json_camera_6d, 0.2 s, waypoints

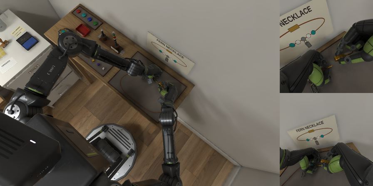R 123 -46 899, -44 -50 75, 82 -57 9, 2, tips 16 34 125, 16 57 125, 6 45 63, -10 43 56, -22 42 51. L 93 -79 964, 17 49 85, -77 60 -19, 6, tips 18 -32 106, 18 -61 107, 6 -44 74, -10 -40 66, -21 -39 60. Base. Camera 1795, -1 -30 -95
{"right": {"position": [0.123, -0.046, 0.899], "rotation": [-0.379, -0.652, -0.657, 0.817, -0.570, 0.094], "gripper": 0.002, "thumb": [0.016, 0.034, 0.125], "index": [0.016, 0.057, 0.125], "middle": [0.006, 0.045, 0.063], "ring": [-0.010, 0.043, 0.056], "little": [-0.022, 0.042, 0.051]}, "left": {"position": [0.093, -0.079, 0.964], "rotation": [0.610, 0.629, -0.482, -0.775, 0.602, -0.194], "gripper": 0.006, "thumb": [0.018, -0.032, 0.106], "index": [0.018, -0.061, 0.107], "middle": [0.006, -0.044, 0.074], "ring": [-0.010, -0.040, 0.066], "little": [-0.021, -0.039, 0.060]}, "base": [0.000, 0.000, 0.000]}

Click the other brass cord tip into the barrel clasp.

{"right": {"position": [0.123, -0.046, 0.899], "rotation": [-0.378, -0.651, -0.658, 0.817, -0.569, 0.095], "gripper": 0.000, "thumb": [0.017, 0.041, 0.122], "index": [0.017, 0.049, 0.123], "middle": [0.006, 0.044, 0.064], "ring": [-0.010, 0.043, 0.056], "little": [-0.021, 0.042, 0.051]}, "left": {"position": [0.092, -0.078, 0.967], "rotation": [0.612, 0.628, -0.481, -0.773, 0.603, -0.197], "gripper": 0.002, "thumb": [0.018, -0.036, 0.107], "index": [0.018, -0.057, 0.108], "middle": [0.006, -0.044, 0.074], "ring": [-0.010, -0.040, 0.065], "little": [-0.021, -0.039, 0.059]}, "base": [0.000, 0.000, 0.000]}
